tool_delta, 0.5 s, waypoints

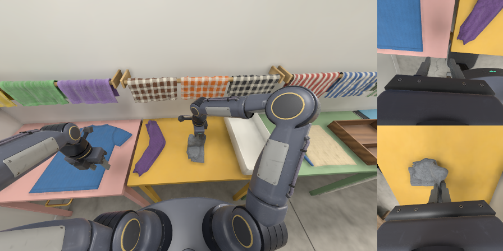R 49 577 429, 0 100 5, -6 -5 100, 7. L -375 519 220, 0 100 -1, 100 0 5, 48. Base. Head -3 49. Camera 691, 0 75 66, 100 0 0

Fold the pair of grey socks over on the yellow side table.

R502471499479500500499 L500500500 B500500500 E499500
